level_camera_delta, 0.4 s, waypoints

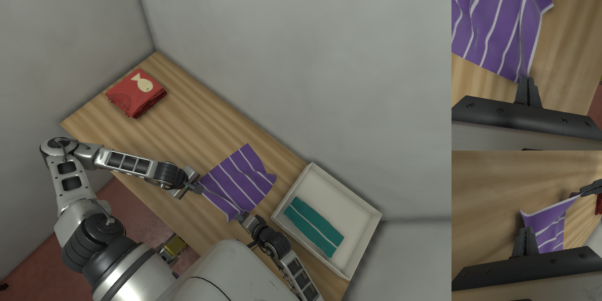R 112 826 28, -46 79 41, -58 -61 53, 2. L -61 802 137, 35 94 -4, -61 19 -76, 2. Base. Camera 1653, 7 94 35, 100 -8 0

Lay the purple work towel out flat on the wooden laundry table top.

R494506493499499500501 L493507492499500502502
